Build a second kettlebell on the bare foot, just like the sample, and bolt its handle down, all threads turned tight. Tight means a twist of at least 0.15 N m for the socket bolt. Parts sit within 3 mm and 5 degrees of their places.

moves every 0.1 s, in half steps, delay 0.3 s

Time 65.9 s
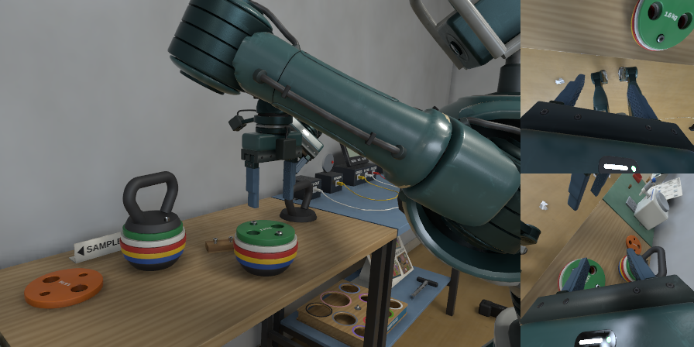C511 R507535463441551438427434515068e609517522 L506547424501600500575499566078e490486351

R489436557419536508500
R492450568428534506500
R495462572435530505500
R498476571442528504500
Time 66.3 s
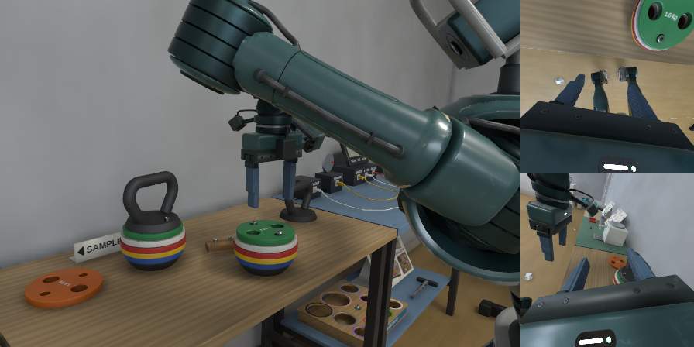C511 R504519469421509439442454568068e619523522 L506547424501600500575499566078e490486351

R500488570449524503500
R503496569454522501500
R504498572454522501500
R507504580449526503500
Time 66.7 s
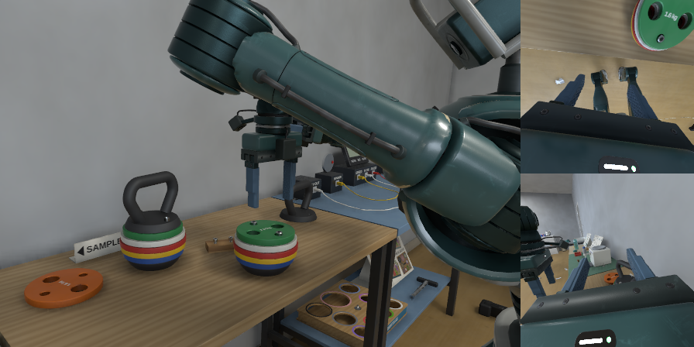C511 R503512484410482459460491591068e626532520 L506547424501600500575499566078e490486351

R513512598442532504500
R522526616436536503500
R531544633428540504500e501618427
R541564640426544505500e490624410
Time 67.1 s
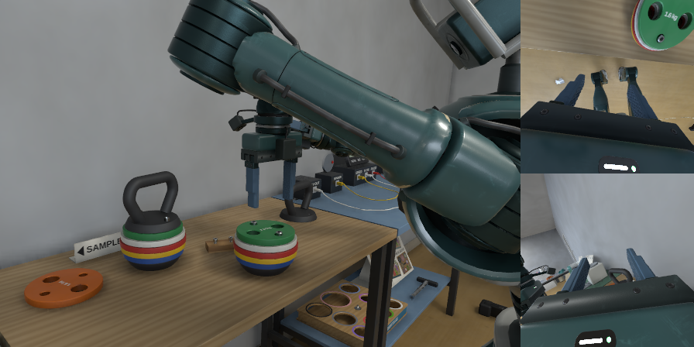C511 R505513500406471484476524594068e629545516 L506547424501600500575499566078e490486351

R553586639426546505500e483620397
R560600629428548506500e471606398
R565606623430548505500e460586403
R568610609435546505500e453570411
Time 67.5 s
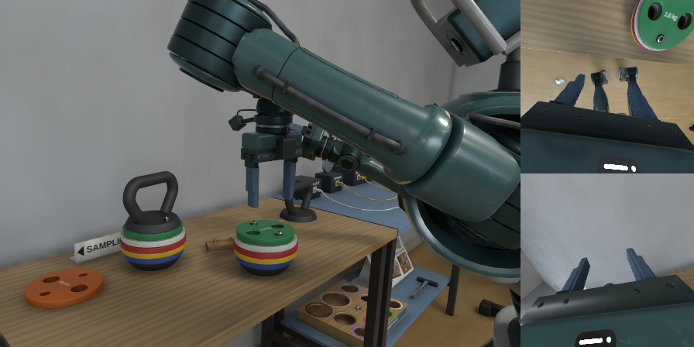C511 R512523528408472526500568573068e630568502 L506547424501600500575499566078e490485351

R568610586442542504500e453556416
R569610567449540503500
R569606558454540501500
R562594550459536501500
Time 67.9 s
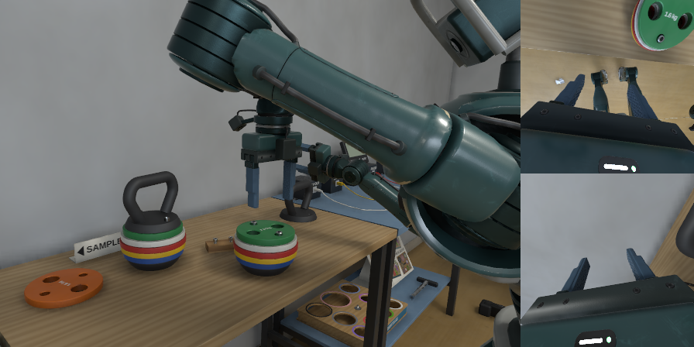C511 R526546552423492563515594530068e625585483 L506548424501600500575499566078e490485351

R546572537468526502500
R527544523479516501500
R512520511491508500500
R501504503497504501500
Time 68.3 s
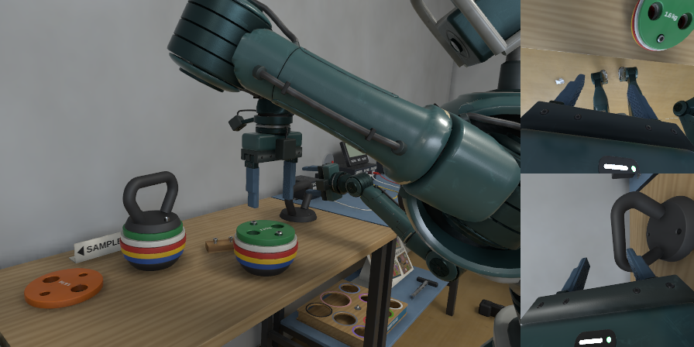C511 R539567563441514579517598495068e617593469 L506547424501600500575499566078e490485351

hold
hold
hold
R485502517500500500490
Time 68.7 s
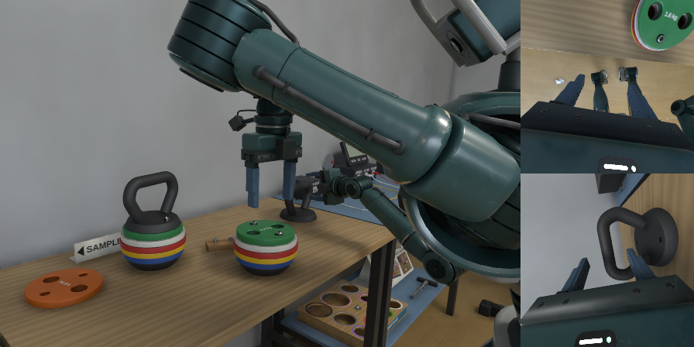C511 R542571565445519581516598488068e615593467 L506547424501600500575499566078e490485351

R470506532e466492523
R462508544
R464510544
R467508546
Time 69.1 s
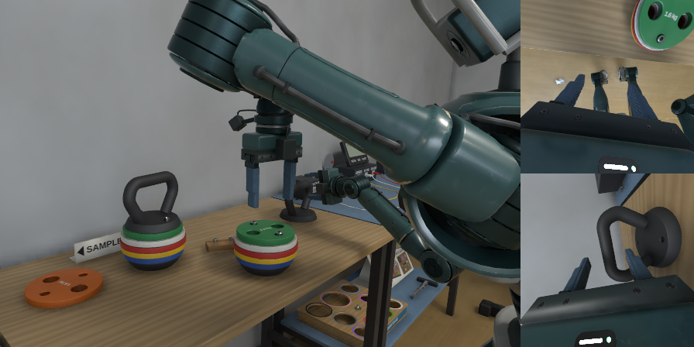C511 R540571567445519581516598488058e614593468 L506547424501600500575499566078e490485351

R469510543
R476508535
R485506526
R494504512
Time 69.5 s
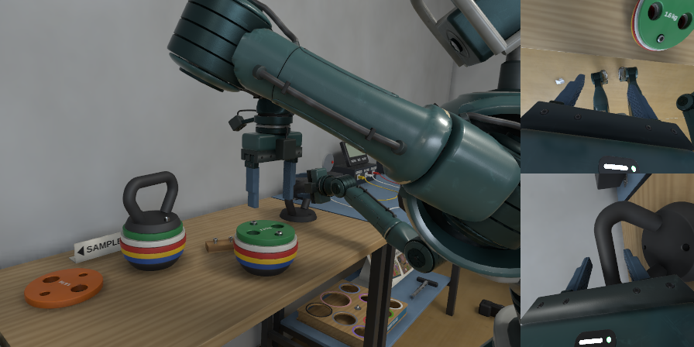C511 R532573576445519581516598488058e606590475 L506547424501600500575499566078e490485351

hold
hold
R500498500500500500460
R500500500500500500460
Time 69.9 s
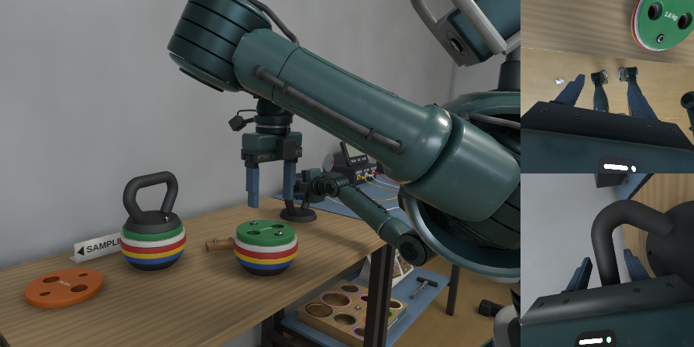C511 R529575581445519581516598488058e603588479 L506547424501600500575499566078e490485351

R500500500500500500460
R500500500500500500460
R500500500500500500462
hold
hold
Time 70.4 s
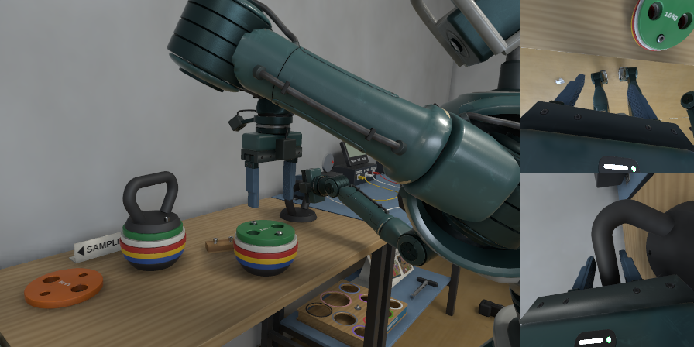C511 R529575581445519581516598488038e603588479 L506547424501600500575499566078e490485351

hold
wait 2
R498480499 L483498503499508502460
R498462499 L464496504499518502460
R498440499503500499500e486490513 L447496507500528500460
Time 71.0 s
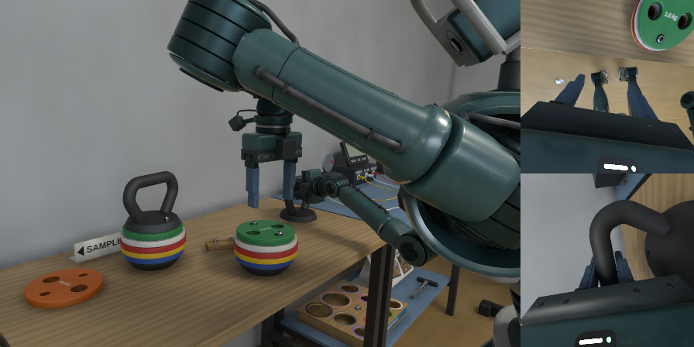C511 R529575581445520581516598487028e603588479 L506547424501600500575499566078e490485351

R500416496 L439494505502532501462
R510402480 L445494501502528501500
R523418460 L461494498501520503500
R534438439 L479498498
